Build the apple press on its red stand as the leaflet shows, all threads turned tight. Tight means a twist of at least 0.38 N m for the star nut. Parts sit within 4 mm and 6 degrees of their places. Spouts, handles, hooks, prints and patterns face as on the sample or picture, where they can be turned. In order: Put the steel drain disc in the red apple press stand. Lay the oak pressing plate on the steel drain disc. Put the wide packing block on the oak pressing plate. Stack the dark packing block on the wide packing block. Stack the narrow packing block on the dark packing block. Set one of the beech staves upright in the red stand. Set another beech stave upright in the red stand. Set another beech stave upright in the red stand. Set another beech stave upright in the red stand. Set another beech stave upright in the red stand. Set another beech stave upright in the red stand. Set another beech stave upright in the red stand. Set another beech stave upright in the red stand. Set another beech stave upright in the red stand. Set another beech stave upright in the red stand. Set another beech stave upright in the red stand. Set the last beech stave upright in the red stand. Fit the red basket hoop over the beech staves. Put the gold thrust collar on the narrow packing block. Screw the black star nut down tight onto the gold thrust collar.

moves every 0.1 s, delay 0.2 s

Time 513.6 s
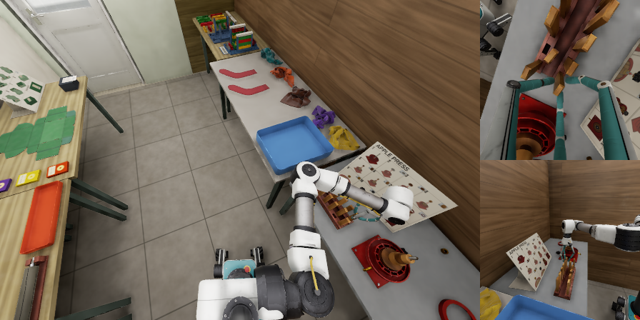C558 R657736309500600500592500539027t500480700i518510699m483510700e566660330

Rt500505500i496498500m505497500
Rt500505500i495497500m505497500
Rt500505500i495497500m505497500
Rt500501500i499500500m501499500
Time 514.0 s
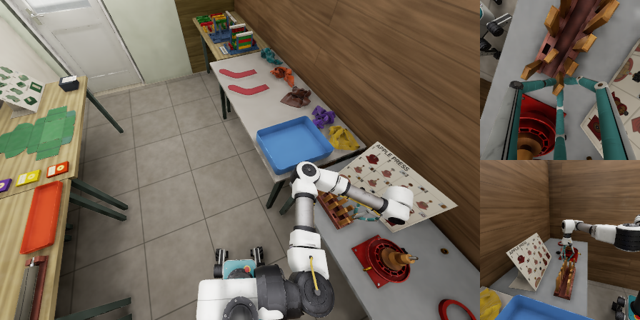C558 R657736309500600500592500539017t500485700i514508700m488507700e566660330

Rt500506497i493495496m507495496
Rt500513495i485490493m513491493
Rt500518493i479487491m519487491
Rt500518493i483487492m514488493
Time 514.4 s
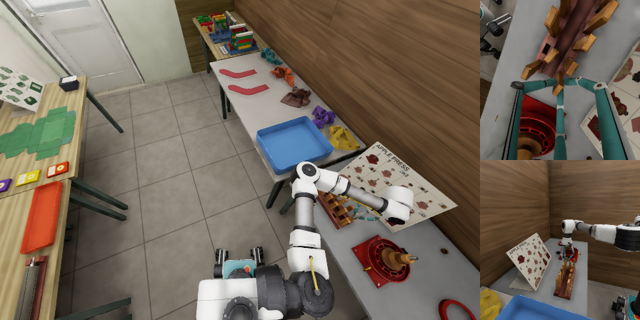C558 R657736309500600500592500539010t500487699i510507699m493506698e566660330

R499495499t500514495i497492498m505491497
R499485499t500512496i498492498m504490497
R499469499i498491498
R499452499t500514495m503489497
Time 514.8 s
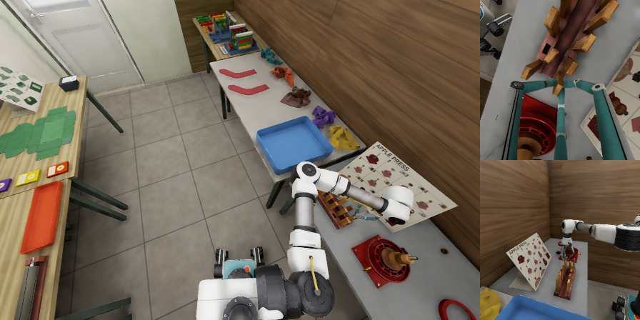C558 R657734309500600500592500539006t500487699i505506698m495506697e566659330

R499441499t500512496i492493496m508492496
R499437499
R499443498
R499456498
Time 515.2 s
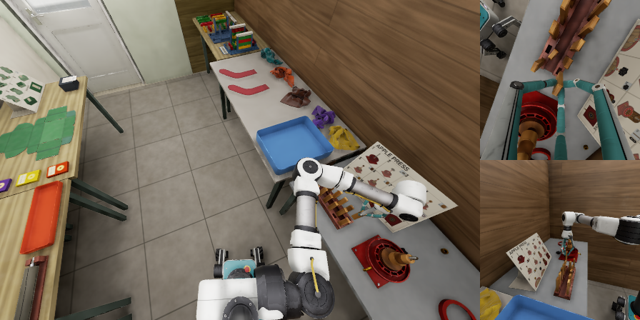C558 R657717309500600501592499539006t500487699i505506697m496506697e566650330

R499471498
R499485499
hold
hold
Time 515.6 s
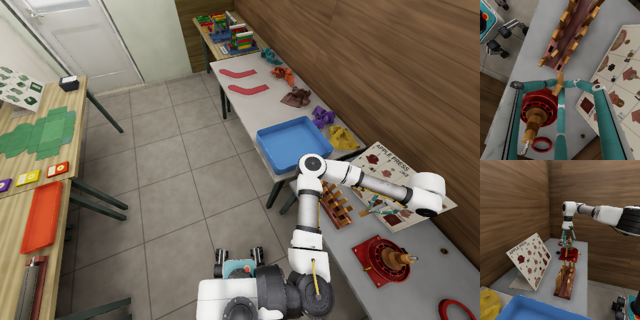C558 R657705309500600501592500539006t500487699i505506697m496506697e567644330

hold
R500501488500498500500
R502501475500494500500
R505501457500490500500
R507501444500487500500
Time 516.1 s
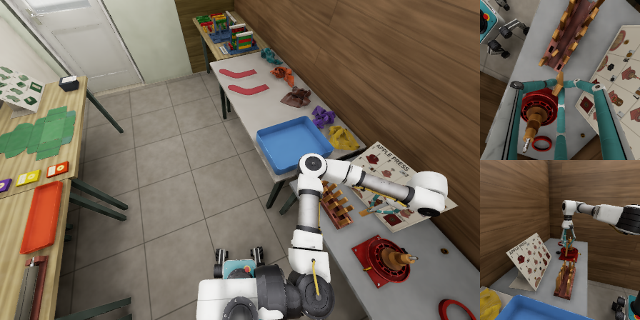C558 R658704308500600500592500539006t500487699i505506697m496506697e567643329

R508502437499486500500
R508502433499485500500
R508502433499484500500
R508502432500484500500
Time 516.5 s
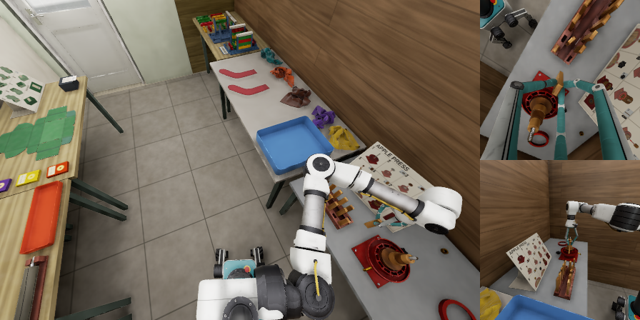C558 R660705290500600500585500553006t500487699i505506697m496506697e577641327

R509503432500483500500
R511505433500484500500
R515508437499484500500
R519512444499485500500
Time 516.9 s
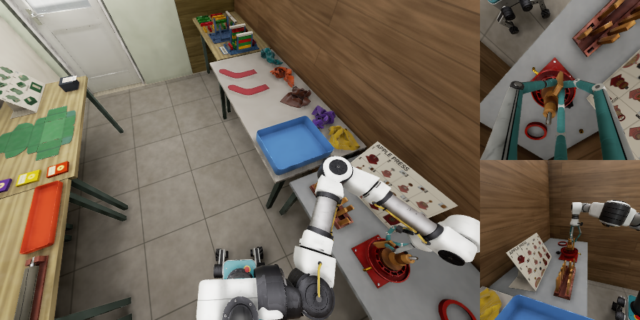C558 R664706268500600501574500568006t500487699i505506697m496506697e591637321

R519516458499489500500
R516518472500493499500
R509516485
R503512493
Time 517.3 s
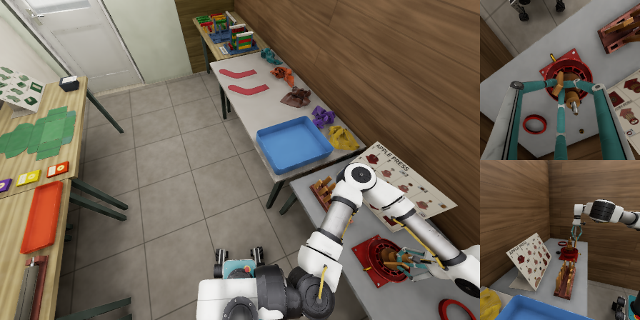C558 R670710251499600500562500578006t500487699i505506697m496506697e604637314

R500507498
R499504499
hold
hold
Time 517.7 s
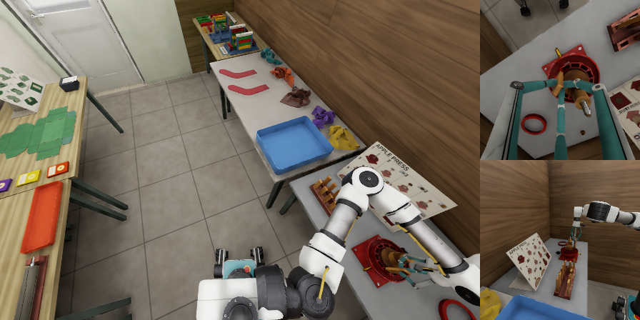C558 R672713248500600500561500579006t500487699i505506697m496506697e605638313

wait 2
R499502499
R499503499
R499505498
R499507498
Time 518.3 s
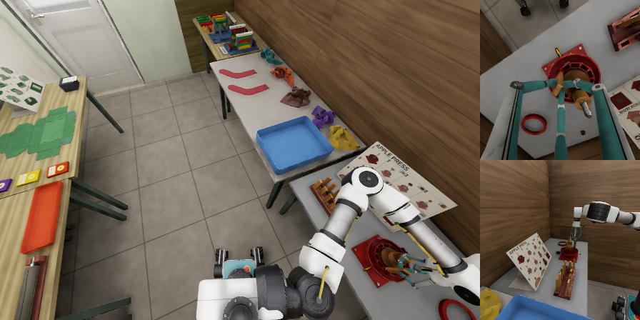C558 R672714248500600500561500579006t500487699i505506697m496506697e605638313

R499508499
R499508499
R500507500
R500507500
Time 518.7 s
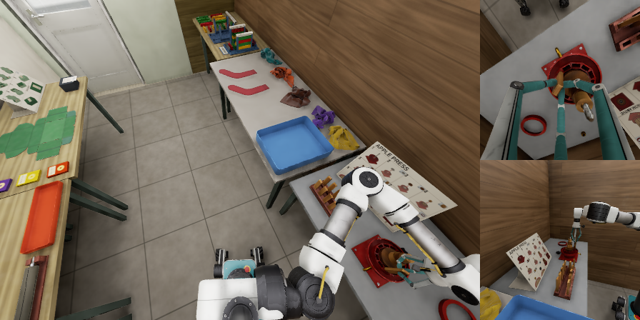C558 R672716248500600500561500579006t500487699i505506697m496506697e605639313

R500507501
R500507501
R500507501
R500507500
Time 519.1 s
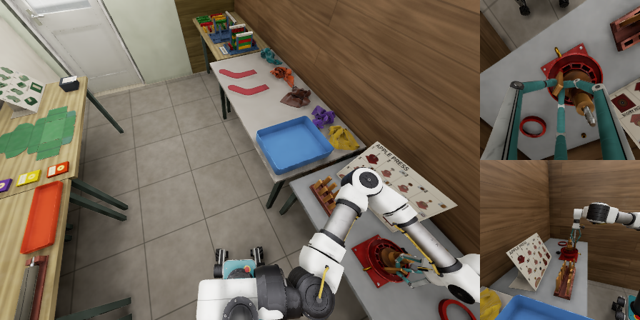C558 R672719248500600500561500579006t500487699i505506697m496506697e605640313

R500508500
R500507500
R499505499
hold
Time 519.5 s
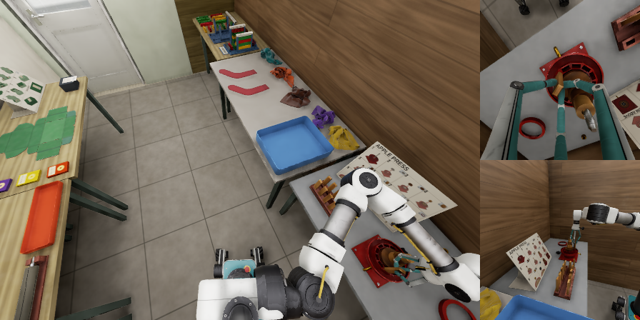C558 R673721249500600500561500579006t500487699i505506697m496506697e606641313

hold
R499501499
hold
hold
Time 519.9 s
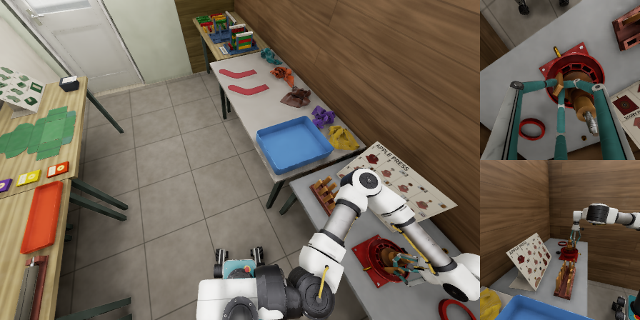C558 R673722249500600500561500579007t500487699i505506697m496506697e606641313

hold
R499500499t500509497i495494497m506494497
R499499499t500503499i498498499m502498499
Rt500499500i501500500m499500500
R499497499500500500500t500499500i501501500m499501500
R499488499t500498500i502501500m498501500
R498478500500501500500t500498500i502501500m498501500
R493471504500504500500t500495499i506503500m493503500
R487469510500508500500t500495500i508503501m491503501
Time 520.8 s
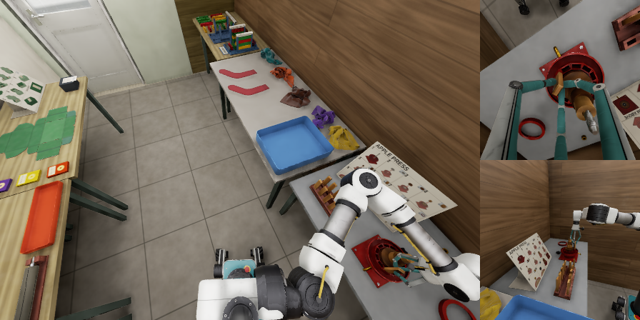C558 R673720249500600500561500579011t500484699i507508698m494508698e605640313

R478475522500513500500t500497500i508502501m492502501
R472483533500517500500i505500501m495501501
R469494546500520500500i503500501m497500501
R470502555500521500500
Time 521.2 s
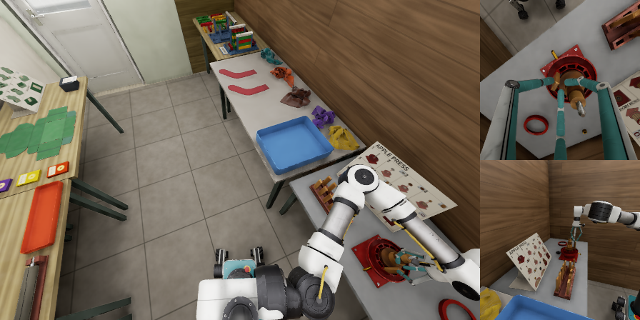C558 R668710254500600500569500573025t500479699i515510698m485510699e597638318

R472508560500521501500
R474512562501520501500
R476513563501520500500
R476514563501520500500
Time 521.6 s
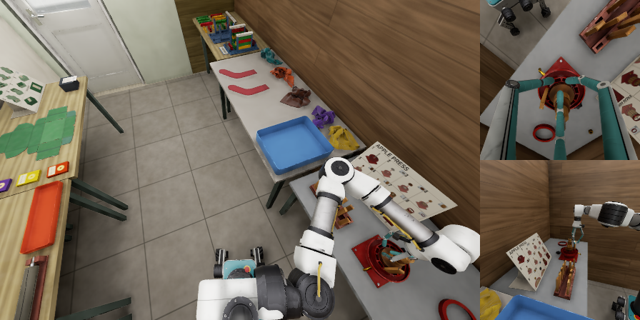C558 R660710269500600499582500557027t500479699i517510699m483510699e584641324

R477514564501519500500
R477514563501519500500
R478514563501518500500
R479514559500517500500
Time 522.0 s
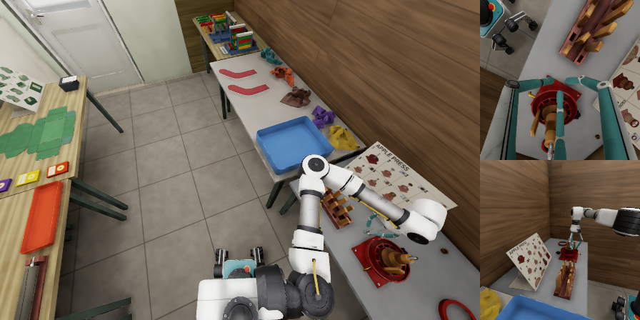C558 R652714290500600499593500537027t500479699i517510699m483510699e568646330

R483515549501512500500
R487515535501507500500
R492514520
R496512509
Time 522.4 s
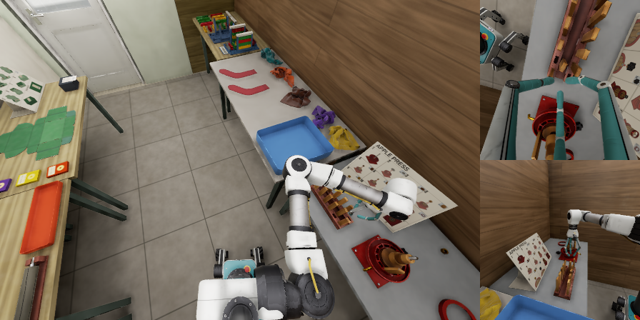C558 R645720312500600499599500517027t500479699i517510699m483510699e553652331

hold
hold
R499501499500500500500
R499500498
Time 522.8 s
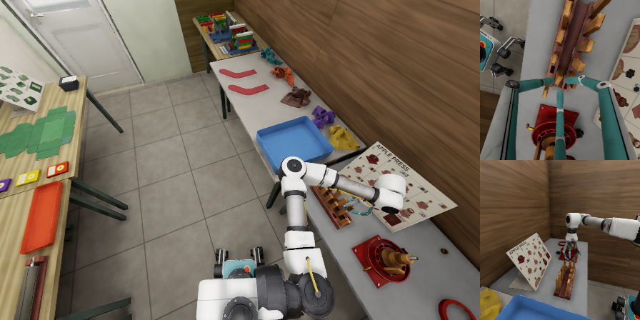C558 R644723316500600500599500516027t500479699i517510699m483510699e552653331

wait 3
R499508499
R499516499
R499523499
R499524499
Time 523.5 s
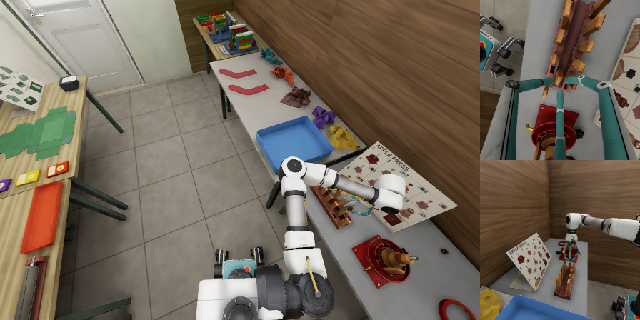C558 R644724316500600500599500516027t500479699i517510699m483510699e552654332

R500520499
R499516499
hold
R499504499
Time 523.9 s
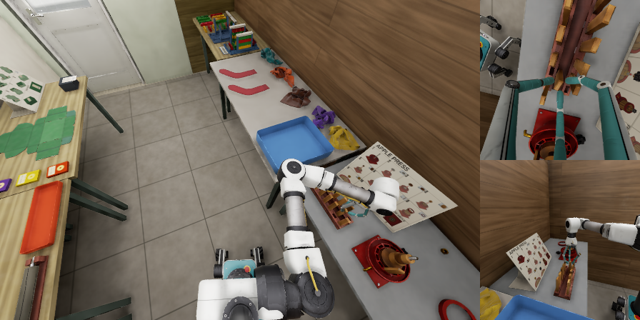C558 R644732316500600500599500516027t500479699i517510699m483510699e552658331

hold
hold
Rt500504500i496497500m504497500
hold
Rt500504500
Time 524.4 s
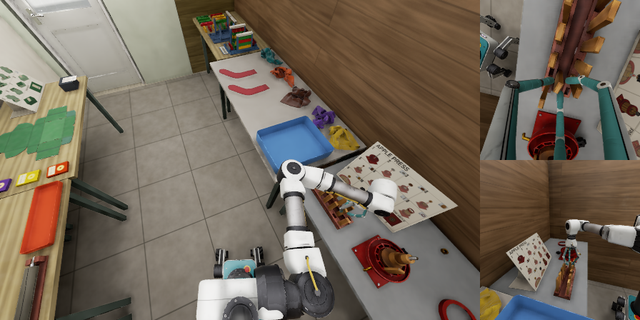C558 R644734316500600500599500516027t500479699i517510699m483510699e552659331

Rt500504500i496498500m504498500
Rt500504500i496498500m504498500
Rt500504500i496498500m504498500
Rt500501500i499499500m501499500
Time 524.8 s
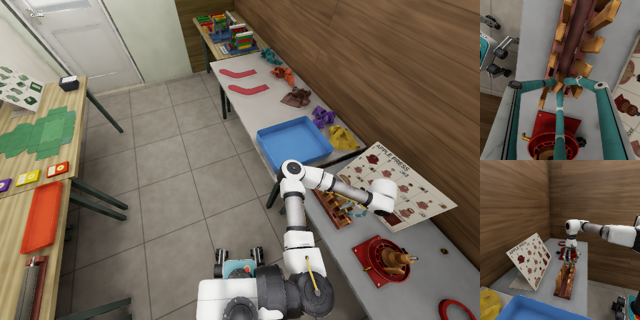C558 R644734316500600500599500516016t500485699i512507699m488507699e552659331

Rt500507498i493494497m507494497
Rt500513495i485490493m515490493
Rt500517493i482488491m518488491
R499494499t500518493i488489493m513489493
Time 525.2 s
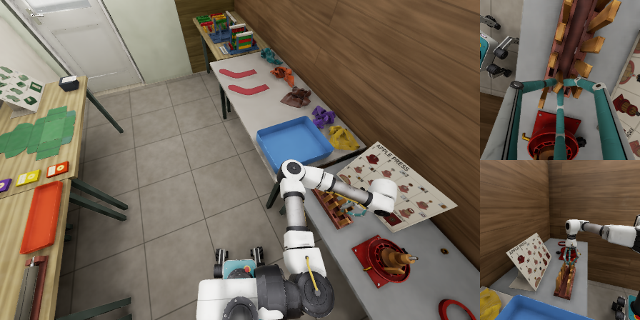C558 R644734316500600500599500516008t500486699i506506698m494506698e552659331

R499484499t500519493i489488494m512487494
R499468499t500517494i489487494m511487494
R499451499i485488493m515488493
R499440499
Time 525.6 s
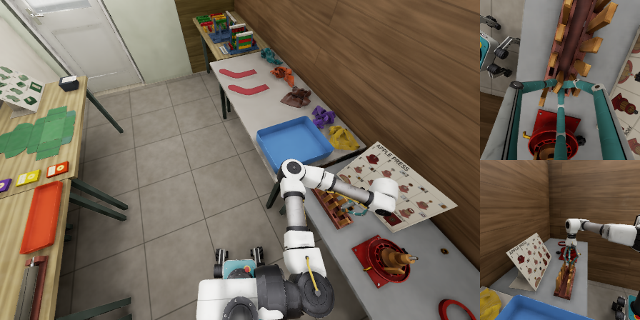C558 R644731316500600500599500516005t500487699i505506697m495506697e552658331

R499437498
R499444498
R499457498
R499473499
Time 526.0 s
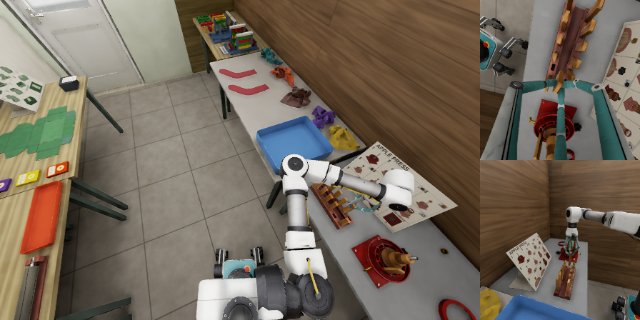C558 R644709316500600500599500516005t500487699i504506697m496506697e552646331

R499486499
hold
hold
hold
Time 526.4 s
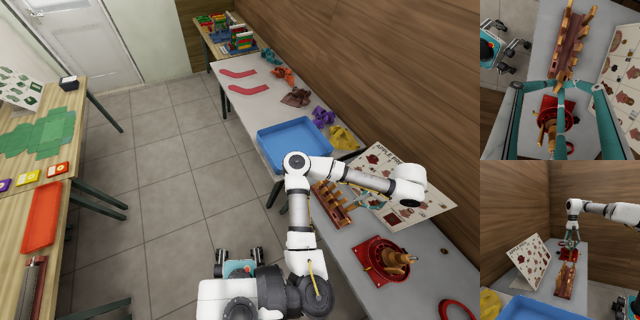C558 R644702316500600500599500516005t500487699i504506697m496506697e553642331

hold
R503501488500499500500
R508501475500497500500
R514502458501495500500
R519502446501494500500
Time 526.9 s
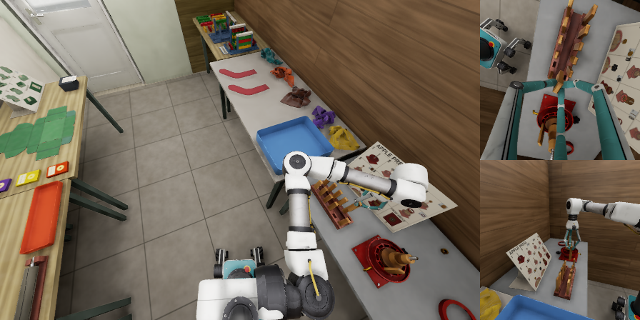C558 R645702313500600500599500517005t500487699i504506697m496506697e555642330

R521503438500493500500e541488493
R522503435499493500500e545490491
R522504434499493500500
R523504434500493499500
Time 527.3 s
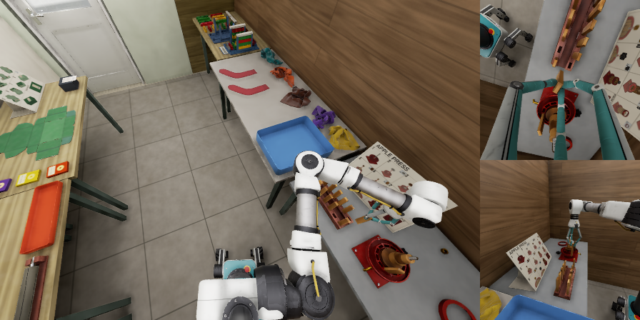C558 R652703294499600500597500524005t500487699i504506697m496506697e566638329

R522505434500493499500
R522506434500493499500
R522508436499493500500
R522510440499493500500
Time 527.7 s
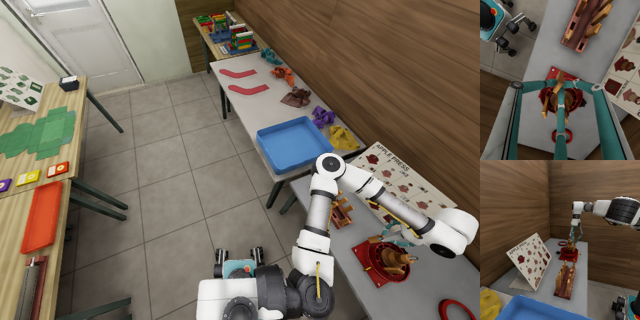C558 R660705273500600501595500532005t500487699i504506697m496506697e583636324

R519513452
R514514466
R507514481
R503511492
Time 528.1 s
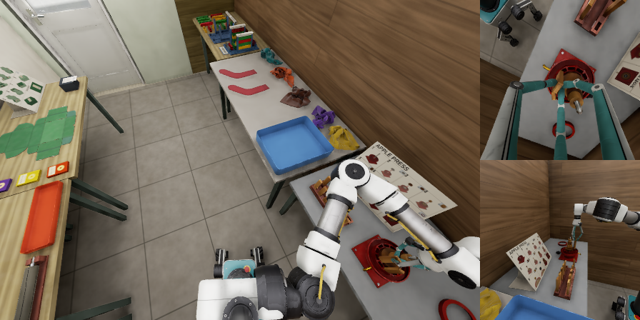C558 R667709256499600500593500538005t500487699i504506697m496506697e597635317

R500507497
R499504499
hold
hold
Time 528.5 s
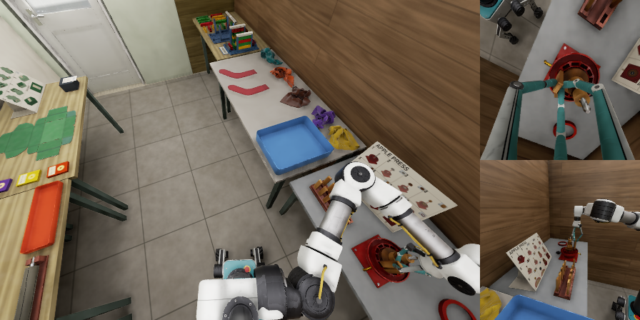C558 R668712254500600500593500538005t500487699i504506697m496506697e599637316

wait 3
R499501499
R499503499
R499505499
R499506499
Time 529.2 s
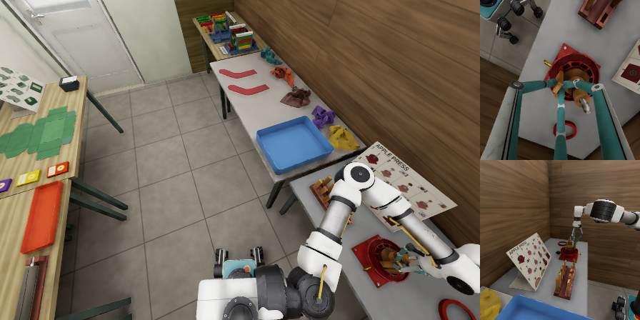C558 R668712254500600500593500538005t500487699i504506697m496506697e599637317

R499507499501499500500
R499507499
R499507499
R499507499500500500500
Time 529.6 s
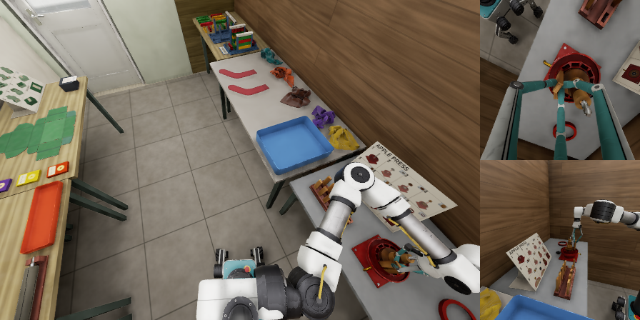C558 R668714254500600500592500538005t500487699i504506697m496506697e599637317

R500507500
R500507500
R501508500
R501508500
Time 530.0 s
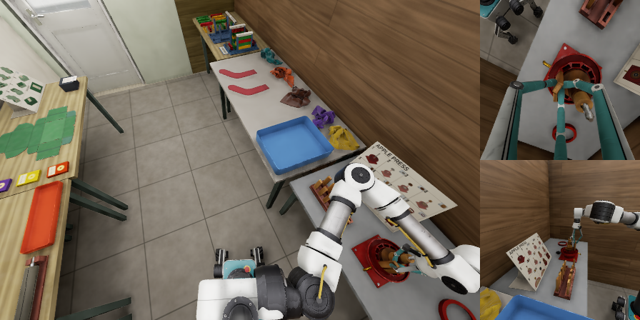C558 R668716254500600500592500539005t500487699i504506697m496506697e600638316

R501508500
R500507499
R499506499
hold
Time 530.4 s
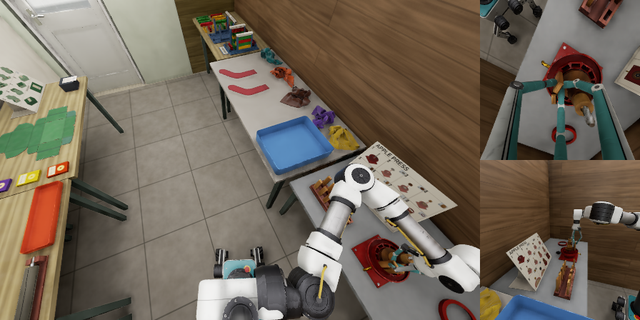C558 R669719254500600500592500539005t500487699i504506697m496506698e600639316

Ri486487492m514487492
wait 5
R500501500
hold
hold
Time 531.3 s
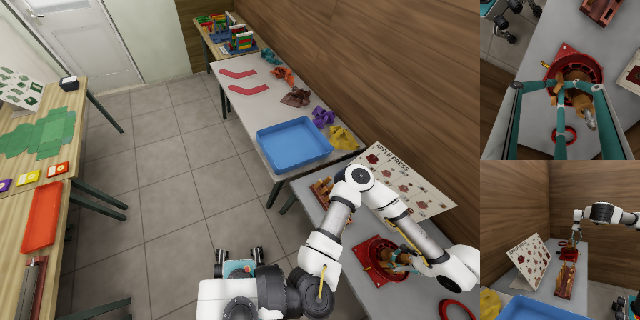C558 R669720254500600500592500539005t500487699i504506697m496505697e600639316

hold
R499500499t500512496i489490495m511490495
Rt500504499i496497499m504497499
R499499499t500499500i501500500m499500500
R499497499t500499500i501501500m499501500
R499489499t500499500i502501500m498501500
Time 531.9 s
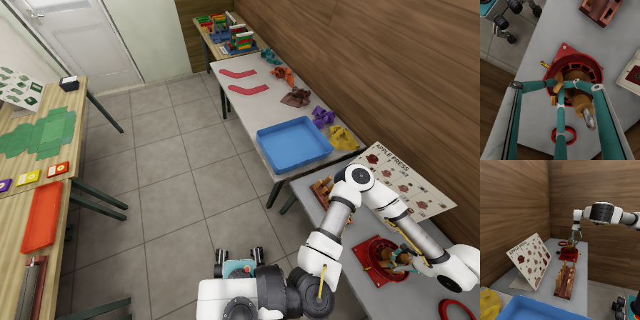C558 R669720255500600500592500539007t500485699i505506698m495506698e600639316

R498480501t500498500i502501500
R494474508t500495500i507503500m493503500
R490474518t500494500i509503501m491503501
R485481534t500496500i508502501m491503501
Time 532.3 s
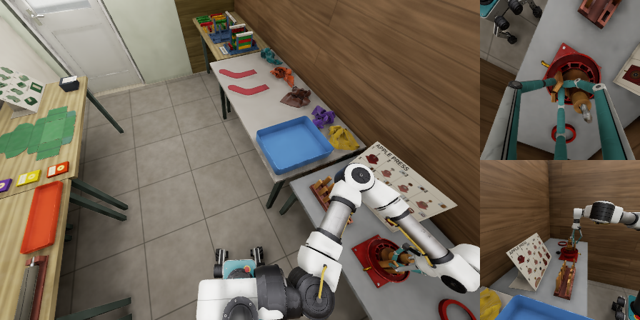C558 R668714256500600500592500539014t500482699i508508698m492508698e599637317

R483491548t500500501i505501501
R482501559i503500501
R483510565500501500500t500501500
R484515568m499500500
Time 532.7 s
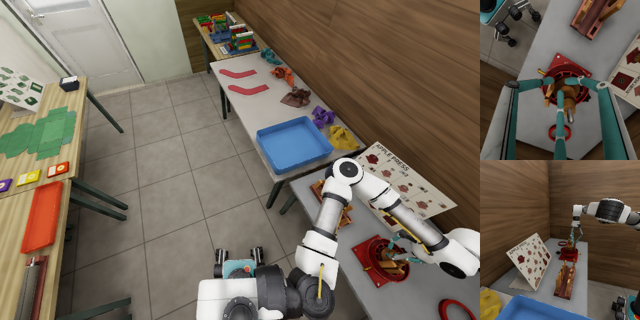C558 R664710267500600500592500539027t500479700i516510699m484510699e591636321

R485518569
R485519569
R485521568
R485523567e472511507
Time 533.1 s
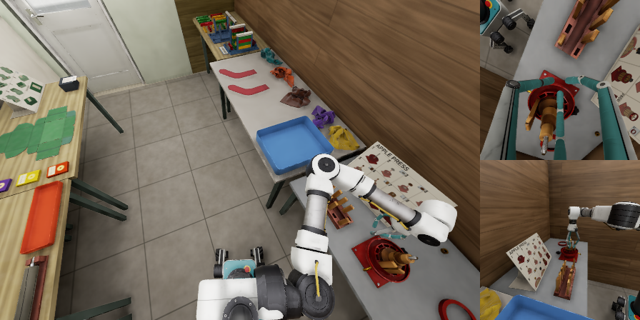C558 R659714290500600499593500538027t500479699i517510700m483510699e576641327

R486525564e475514506
R488527553e483514504
R490528539
R494530522
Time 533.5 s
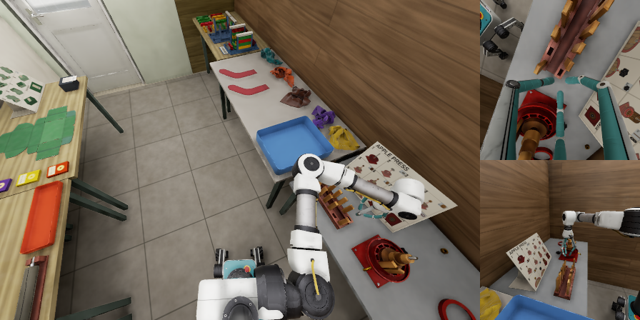C558 R654723314500600499593500538027t500479699i517510700m483510699e563647331

R497530509
R498526502
R499519499
R499511499
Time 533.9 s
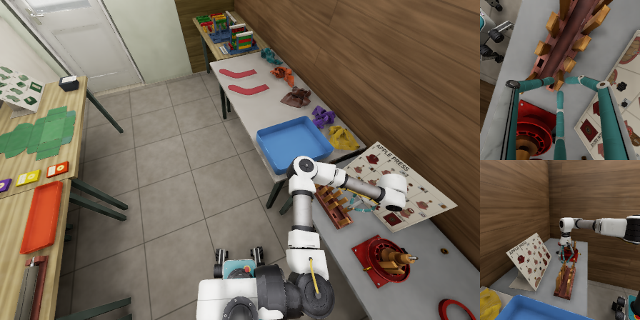C558 R653732320500600500593500538027t500479699i517510700m483510699e561651331

hold
hold
hold
hold
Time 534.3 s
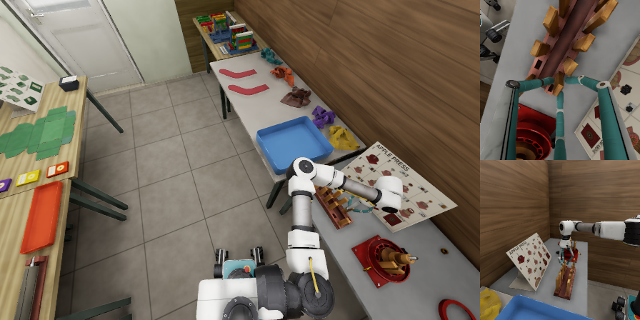C558 R653736320500600500593500538027t500479699i517510700m483510699e561653331

Rt500505500i495497500m503498500
hold
Rt500505500
Rt500505500i495497500m503498500
Rt500505500i495497500m503498501
Rt500500499i499500500
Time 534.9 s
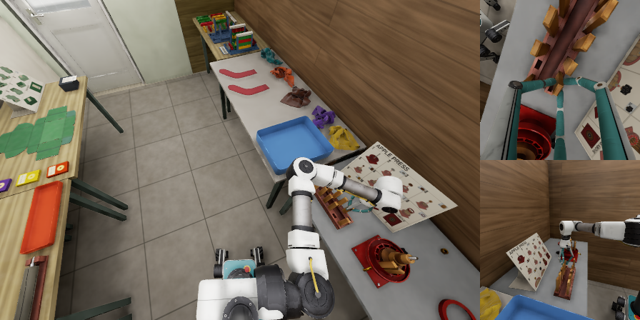C558 R653736320500600500593500538018t500485699i513507700m486509699e561653331

Rt500504498i495496497m504497498
Rt500511496i489492494m511492494
Rt500517494i482487491m517489491
Rt500518494m514490494
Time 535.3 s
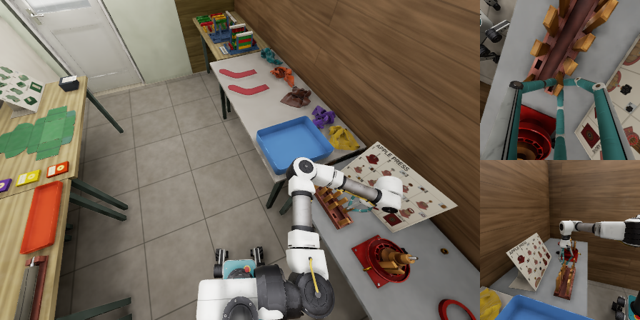C558 R653736320500600500593500538013t500486699i509506699m489507699e561653331

R499494499t500518493i489487494m509490496
R499483499t500517494i490486494m507490496
R499467499i491486494m507489496
R499451499i491485494
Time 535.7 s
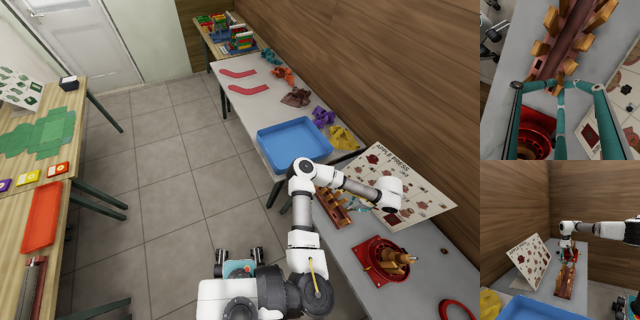C558 R653736320500600500593500538006t500487699i504506697m495506697e561653331

R499441498i492484495m507489496
R499437499
R499444498
R499457499t500517494i486489492m512491494
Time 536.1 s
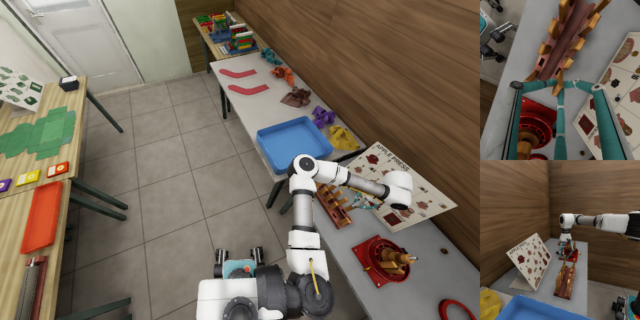C558 R653719320500600500593500538006t500487699i504505697m494505697e560643330

R499473499
R499486499
hold
hold
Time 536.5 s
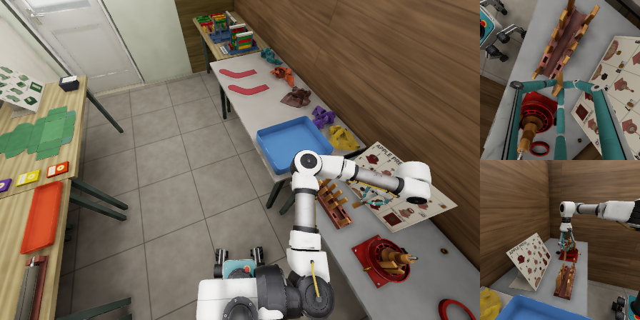C558 R653705320500600500593500538005t500487699i503506697m494506697e560637329

hold
R501500488500503500500
R504501476500506500500
R508501460500510500500i488487493
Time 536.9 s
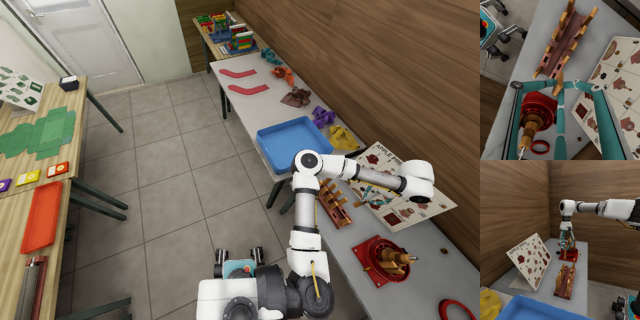C558 R653704319500600500593500537005t500487699i503506697m494506697e560637329

R511502448500513500500
R512503441500516500500
R513504437500517500500e533498493
R513505437500517500500e536497491
